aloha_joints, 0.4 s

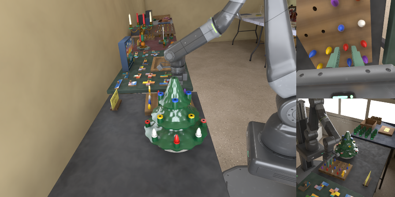R joints 4 32 91 0 58 -20, 516 -98 52, 0 0 -100, 27 -96 0, 28. Torso joints 301. Base. Camera 300 649 478, 40 -77 -50, -90 -42 -9
[0.072, 0.559, 1.582, 0.003, 1.004, -0.353, 0.25, 0.301, 0.000, 0.000, 0.000]

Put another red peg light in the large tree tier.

[0.073, 0.580, 1.594, 0.004, 0.972, -0.353, 0.00, 0.301, 0.000, 0.000, 0.000]
